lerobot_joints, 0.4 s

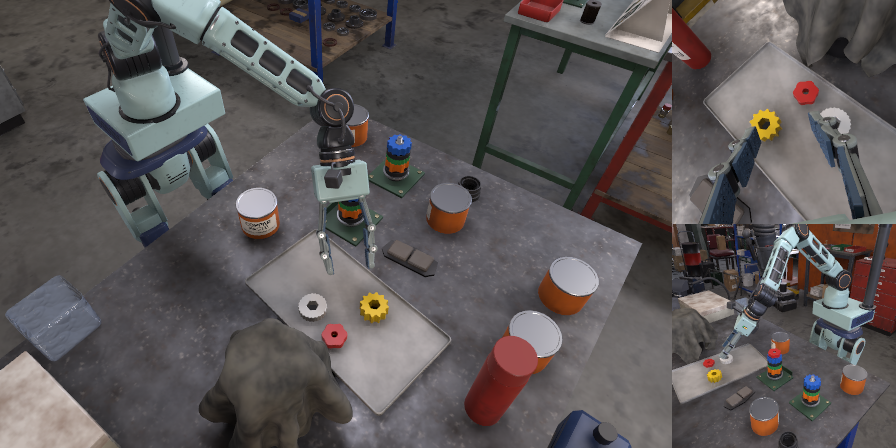R joints 14 45 38 91 -79 50 -81, 703 11 123, 50 -35 -80, -57 -82 0, 64. Torso joints 435. Base. Camera 1063 -385 851, -46 46 -76, 71 70 -1
{"j1.pos": 14.0, "j2.pos": 45.4, "j3.pos": 37.5, "j4.pos": 90.9, "j5.pos": -79.1, "j6.pos": 50.5, "j7.pos": -81.4, "grip.pos": 47, "t1.pos": 434.6, "forward.pos": 0.0, "left.pos": 0.0, "turn_left.pos": 0.0}

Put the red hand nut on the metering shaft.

{"j1.pos": 15.5, "j2.pos": 53.2, "j3.pos": 34.6, "j4.pos": 81.1, "j5.pos": -79.5, "j6.pos": 52.1, "j7.pos": -81.1, "grip.pos": 47, "t1.pos": 435.1, "forward.pos": -0.2, "left.pos": -0.1, "turn_left.pos": 0.0}
